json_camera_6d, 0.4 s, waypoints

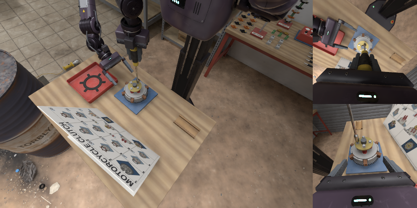R -178 -147 756, 61 75 24, -65 65 -38, 110. L -89 -196 588, -5 48 88, 97 23 -7, 29. Base. Camera 1539, 4 -47 -88
{"right": {"position": [-0.178, -0.147, 0.756], "rotation": [0.445, -0.080, -0.892, -0.651, 0.655, -0.384], "gripper": 0.110}, "left": {"position": [-0.089, -0.196, 0.588], "rotation": [0.238, -0.848, 0.473, 0.970, 0.231, -0.075], "gripper": 0.029}, "base": [0.000, 0.000, 0.000]}

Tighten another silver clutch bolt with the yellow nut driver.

{"right": {"position": [-0.178, -0.147, 0.756], "rotation": [0.445, -0.080, -0.892, -0.651, 0.655, -0.383], "gripper": 0.110}, "left": {"position": [-0.091, -0.196, 0.588], "rotation": [-0.606, -0.710, 0.359, 0.794, -0.518, 0.318], "gripper": 0.000}, "base": [0.000, 0.000, 0.000]}
